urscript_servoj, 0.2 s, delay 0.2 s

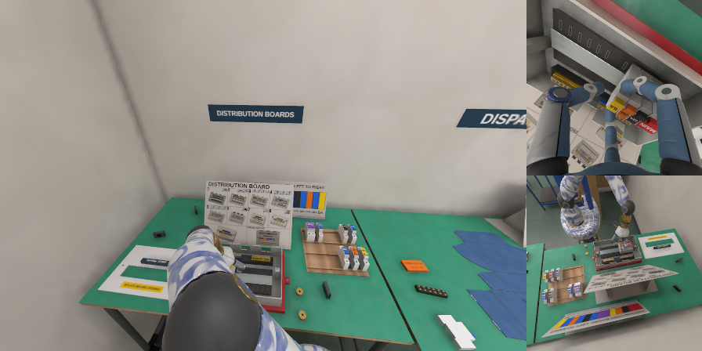R joints -85 36 -44 104 8 49 -46, 401 303 82, 23 -21 -95, 8 98 -20, 40, tips 0 -24 144, 23 6 140, -34 11 147. Torso joints 522. Base. Camera 27 157 720, 86 6 -51, 7 -100 0
servoj([-1.4781, 0.6250, -0.7758, 1.8137, 0.1443, 0.8503, -0.8013])
rq_move(184)
set_thumb([0.000, -0.024, 0.144])
set_index([0.023, 0.006, 0.140])
set_middle([-0.034, 0.011, 0.147])
set_torso([0.522])
set_base([0.000, 0.000, 0.0000])

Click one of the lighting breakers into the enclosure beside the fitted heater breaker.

servoj([-1.5024, 0.6359, -0.8098, 1.8128, 0.1445, 0.8542, -0.8080])
rq_move(140)
set_thumb([0.000, -0.040, 0.146])
set_index([0.037, 0.018, 0.147])
set_middle([-0.036, 0.019, 0.147])
set_base([0.000, 0.000, -0.0002])
